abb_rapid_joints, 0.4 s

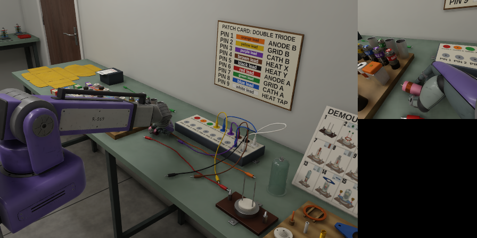R joints -2 71 83 44 -40 -4, 684 147 20, -5 65 -76, 99 -9 -14, 15, tips 15 23 122, 15 72 123, 6 36 87, -9 31 78, -18 32 70. Torso joints 714. Base. Camera -275 -760 708, 70 57 -43, 63 -78 1
MoveAbsJ [-1.6,70.7,82.7,44.1,-40.2,-3.8], vmax, fine, tool0;
g_MoveTo 15.4;
Set_thumb [14.8,23.4,121.8];
Set_index [14.9,71.9,123.0];
Set_middle [5.8,35.8,86.7];
Set_ring [-8.6,31.0,78.1];
Set_little [-18.2,32.3,70.3];
Set_torso [714.1];
Set_base [0.0,0.0,0.0];

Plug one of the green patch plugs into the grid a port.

g_MoveTo 5.5;
Set_thumb [14.8,29.8,121.8];
Set_index [15.0,63.2,122.0];
Set_middle [5.7,35.9,86.9];
Set_ring [-8.5,30.8,76.7];
Set_little [-18.0,32.6,71.1];
Set_base [-0.1,-0.1,0.0];
